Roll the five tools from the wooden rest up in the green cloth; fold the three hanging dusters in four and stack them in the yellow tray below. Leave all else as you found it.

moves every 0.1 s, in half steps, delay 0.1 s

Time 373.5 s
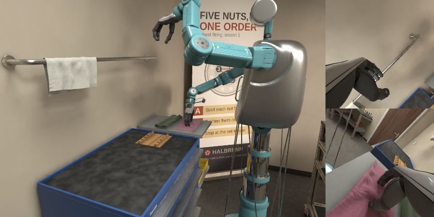C514 R546614604500600501459500409037t516523624i521572624m504578624e616540644 L500480538473595515583531454036t515479624i521428625m504427625e534495470

Rt500503500m500492500
Rt500497501i500498501m500494501
R503508503t499496501m500496501
Rt499495501m500497501
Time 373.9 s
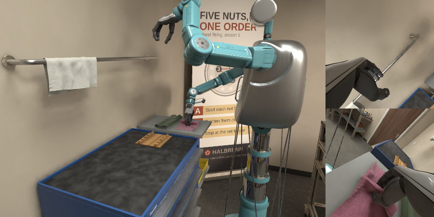C514 R546614604500600500460500409021t516531622i521565624m504569624e616541644 L499479537473595515583531454036t515479624i521428625m504427625e534495470

hold
Rt500496501i500501501
Rt500494501i500505501m500503501
Rt500489502i500510501m500508501
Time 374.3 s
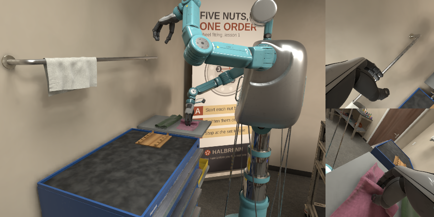C514 R546614603499600500459499409023t516528623i521565625m504567625e616541644 L499479537473595515583531454036t515479624i521428625m504427625e534495470

Rt499487502i500513501m500511501
Rt499488501i500512501m500511501
Rt500489500i500509500m500509500
R502510504t500490500i500507500
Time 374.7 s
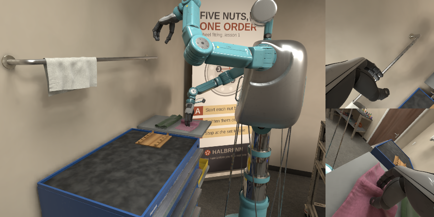C514 R546614604499600500459500409045t515517624i521577625m504578625e616541644 L500480537473595515583531454036t515479624i521428625m504427625e534495470

Ri501505500m499505500
R503508501t500500501i500499500m500499500
Rt500508500i500496500m500499500
Rt501516498i500491499m500495499
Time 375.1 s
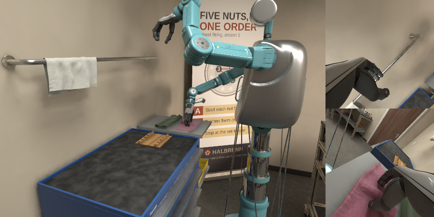C514 R545614604500600500459500409051t515514625i521579625m504580625e616541644 L499480537473595515583531454036t515479624i521428625m504427625e534495470

Rt502524496i500487498m500493499
Rt502526494i500485498m500492499
Rt501517496m500493499
Rt500506499m500495500
